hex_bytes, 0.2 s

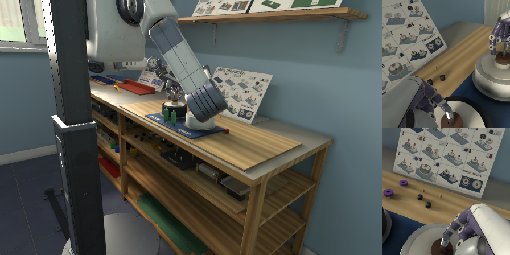R 64 287 1118, -28 90 34, 77 0 64, 24, tips 16 19 124, 15 73 125, 7 44 66, -10 42 58, -21 41 53. L -73 286 1285, 9 89 -44, -98 1 -18, 25, tips 16 -18 125, 15 -72 126, 7 -45 65, -10 -43 58, -21 -41 53. Base. Camera 1208, 2 33 94, 100 -5 0

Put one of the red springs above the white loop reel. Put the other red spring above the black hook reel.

81C818745800800800B468008008008008137FF7FA7FF8398018008267FE8008268057FD735800800800B247F87F28008017E37FF80080984780180E81A80380D816800800800
